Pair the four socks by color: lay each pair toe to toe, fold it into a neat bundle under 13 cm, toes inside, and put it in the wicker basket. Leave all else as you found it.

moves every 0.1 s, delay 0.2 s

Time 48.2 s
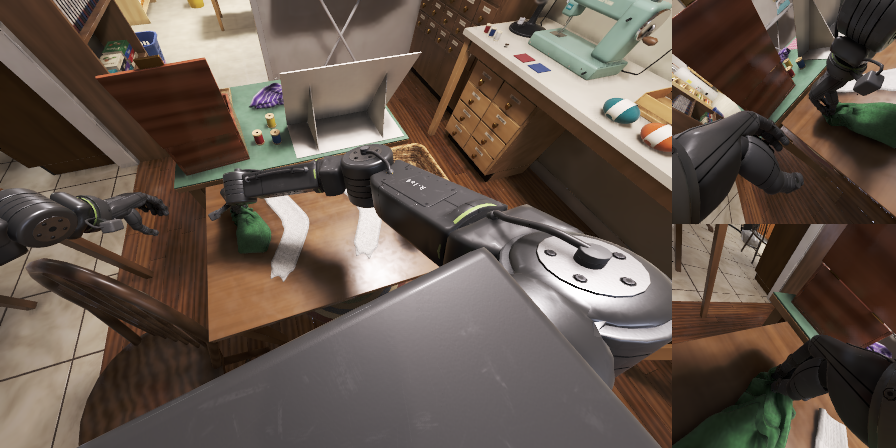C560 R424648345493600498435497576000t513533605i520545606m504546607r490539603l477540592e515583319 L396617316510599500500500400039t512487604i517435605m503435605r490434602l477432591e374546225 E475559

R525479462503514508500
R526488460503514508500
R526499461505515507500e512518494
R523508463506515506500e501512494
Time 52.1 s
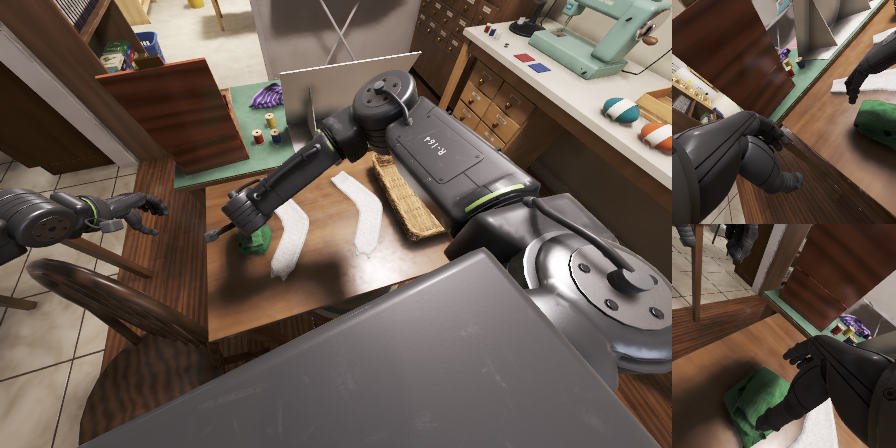C560 R438634323487599493452500588081t512492604i518586605m503588605r489589603l477585588e521559328 L396617316510599501500500400039t512487604i517435605m503435605r490434602l477432591e374546225 E475559

hold
hold
hold
R502499500
hold
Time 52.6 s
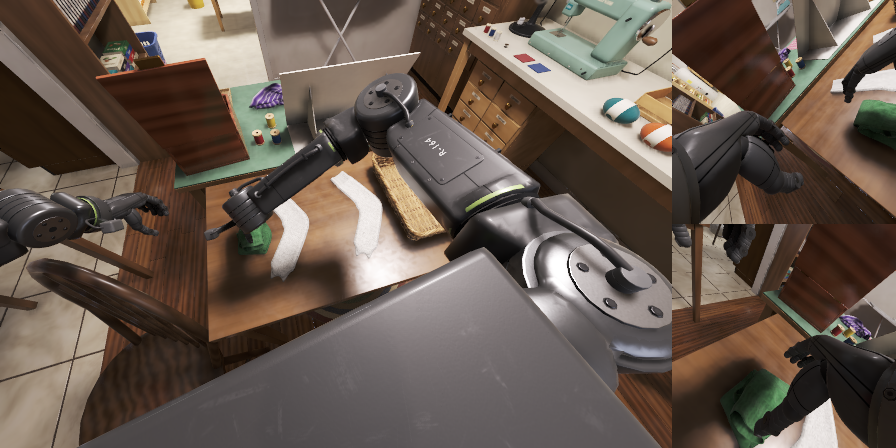C560 R438634323486599493452500588081t512490603i518589604m503590605r489590603l477585587e521560328 L396617316510599501500500400039t512487604i517435605m503435605r490434602l477432591e374546225 E475559

R502500500
hold
hold
hold
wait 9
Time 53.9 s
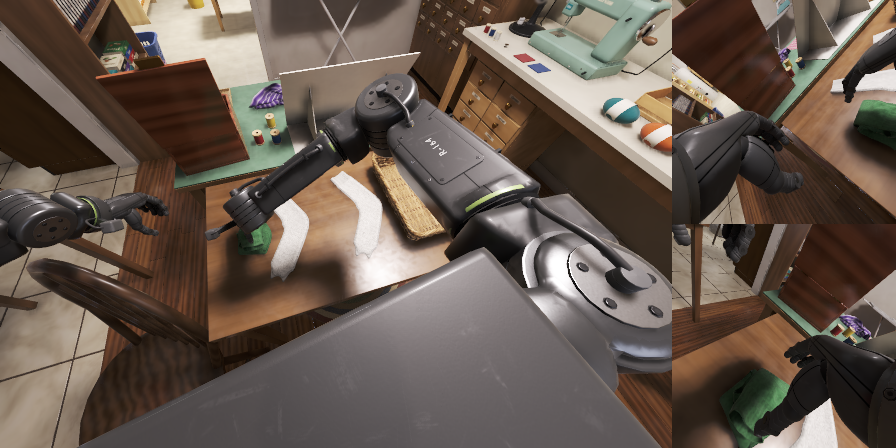C560 R439634324486599493452500588081t512490603i518589604m503590605r489590603l477586587e522560328 L396617316510599501500500400039t512487604i517435605m503435605r490434602l477432591e373546225 E475559

hold
R498506501501500497500
R495513502503500495500
R493522503504500493500
R493527503504500493500
R496529501
R499527500
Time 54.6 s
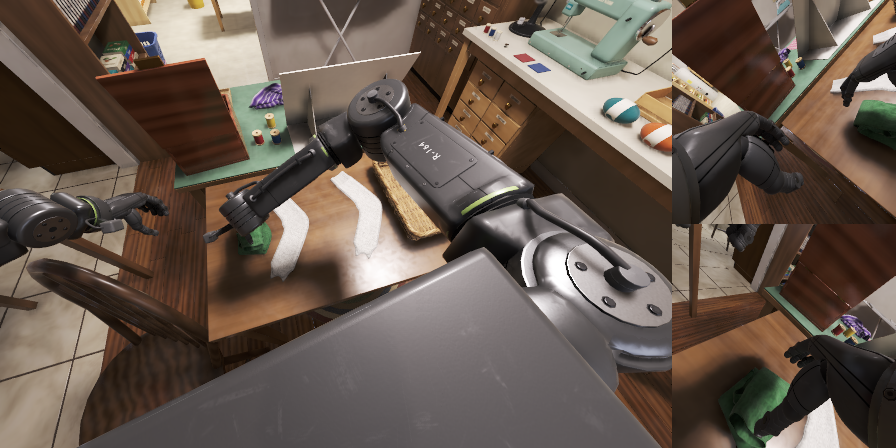C560 R437638324491600496452500588081t512490603i518589604m503590605r489590603l477587586e518562327 L396617316510599501500500400039t512487604i517435605m503435605r490434602l477432591e373546225 E475559

R501524500e499525494
R501520500
R501513500
hold
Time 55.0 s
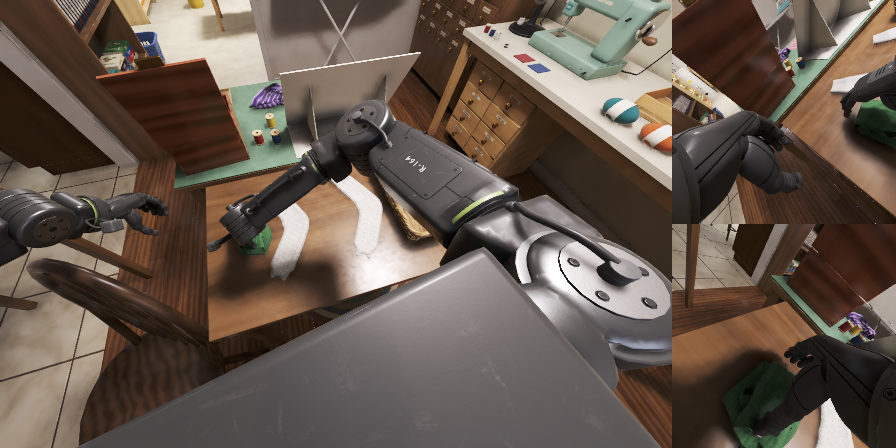C560 R436648325496600497452500588081t512490603i518589604m503590605r490590603l477587586e514568324 L396617316510599501500500400039t512487604i517435605m503435605r490434602l477432591e374546225 E475559

Rt500510502i500493501m500497500r500497500l500497501
Rt500516502i500487501m500492500r500492500l500493504
Rt500519502i500485501m500488500r500489499l500490505
Rt501505501i500487500m500488500r500490499l500489503
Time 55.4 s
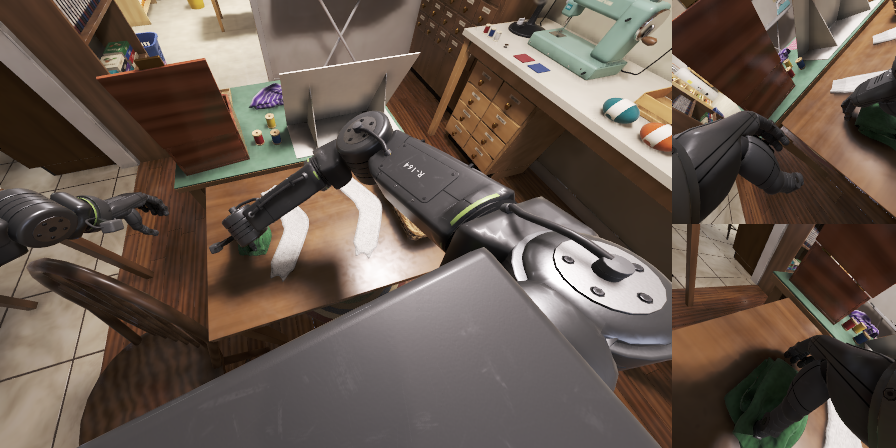C559 R436650325496600497452501588081t512489603i518589604m503590605r490590603l477587586e514571324 L396617316510599501500501400039t512487604i517435605m503435605r490434602l477432591e373546225 E475559

Ri500488500m500488500r500489500l500489502
Ri500495500m500488500r500487500l500496500
Rt500503501m500493500r500490500l499500499
R502504499t500515502i500496500m500500499r500493500l499499498
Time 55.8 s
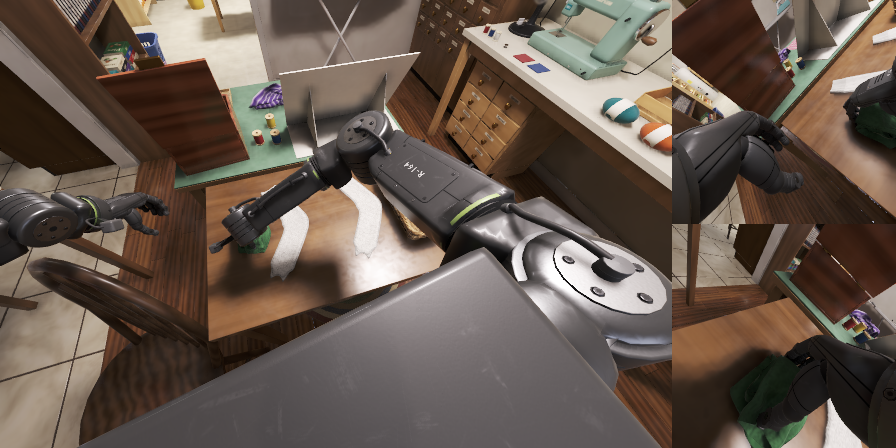C559 R436650325496600496452501588064t512496604i518569605m503575605r490576602l478570593e514571324 L396617316510599501500501400039t512487604i517435605m503435605r490434602l477432591e373546225 E475559

Rt501526501i500491499m500500499
Rt502532499i500487498m500498499
Rt502530498m500496500r500499500l500500499
Rt502525496i500491498m500494500r500496500l500496500
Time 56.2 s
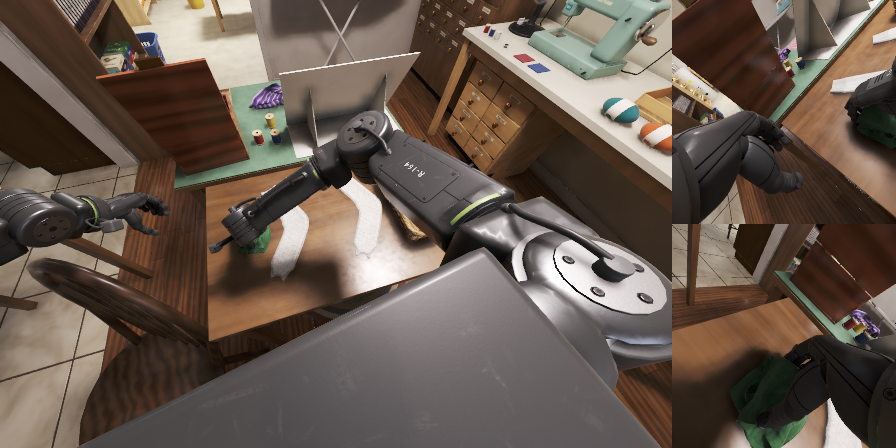C559 R436650325496600496452501588055t512498604i518563605m503569605r490565602l477566593e514571324 L396617316510599501500501400039t512487604i517435605m503435605r490434602l477432591e373546225 E475559

Rt502519495i500490498m500491499r500490500l500491500
Rt501511498i500492499m500493500r500490500l500490500
R501503500t501505499i500494500m500495500r500491500l500492500
R501496500t500502500i499496500r500494500l500495500
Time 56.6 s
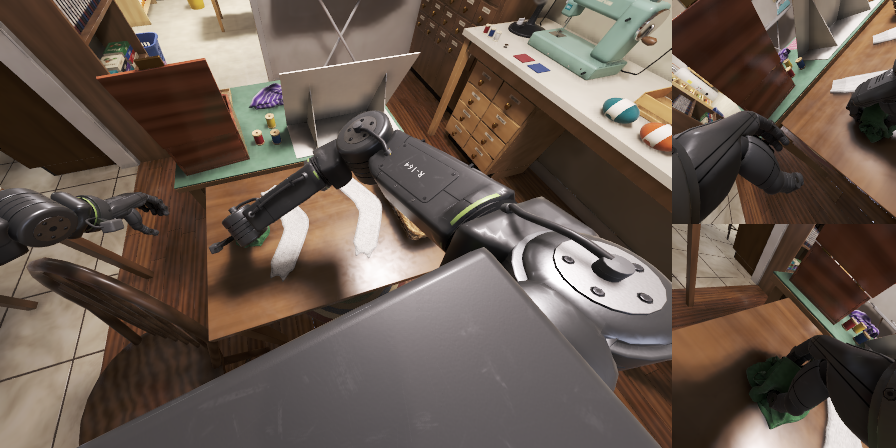C559 R436650325496600497452501588026t513520603i518555604m503562604r490561602l477562592e514571324 L396617316510599501500501400039t512487604i517435605m503435605r490434602l477432591e373546225 E475559

R502487500t500501500r500495500l500496500
R505473501500500501500t500501501i500497500m500499501
R509461502499500503500t500501500r500497499l500498500
R515454505498500505500t500501500r500497499l500498500e525472515
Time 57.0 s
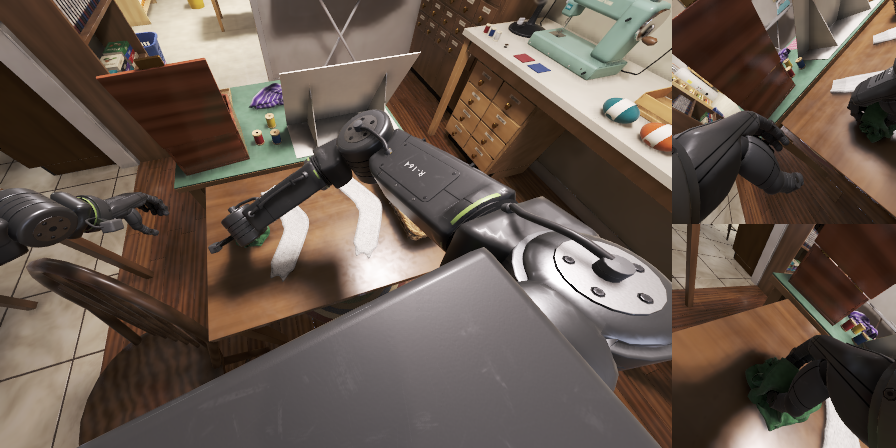C560 R436649325496600497452500588024t513519604i517553605m503558604r490553603l477554592e515571324 L396617316510599500500500400039t512487604i517435605m503435605r490434602l477432591e374546225 E475559

R519454507497500506500i500497500m500498500r500497500l500498500e531472515
R518462507497500506500i500498500e529478512
R515472506497500505500t500501500r500498500l500499500e523485508
R509484503i500498500l500499500
